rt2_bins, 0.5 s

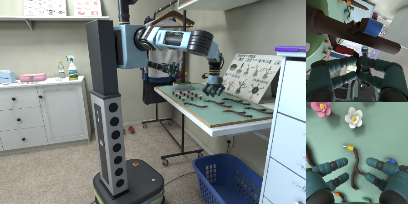R 399 -389 861, 1 0 -100, 100 -5 1, 33, tips 19 -24 109, 19 25 109, -19 25 109, -19 -25 109. L 479 13 973, -35 -94 4, 30 -7 95, 0, tips 19 8 107, 19 -8 107, -19 -8 107, -19 9 107. Base. Camera -525 -1061 1168, 56 78 -29, 80 -59 -3

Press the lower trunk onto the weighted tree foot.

0 128 128 128 128 128 128 212 128 132 126 128 122 126 128 121 125 128 135 125 128 128 128 128 128 128 255 128 138 136 128 114 140 128 115 140 128 143 141 128 128 128
